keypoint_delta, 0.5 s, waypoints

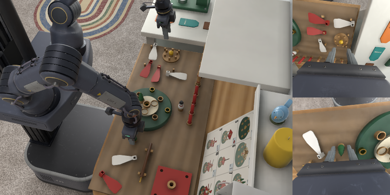R -78 1068 586, 0 100 0, 25 0 97, 38. L 70 950 1051, 14 99 -4, 26 0 97, 36. Base. Camera 1106, -2 81 59, 100 3 0

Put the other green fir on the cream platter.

R500510500500500500500500500 L500501500 B500499499
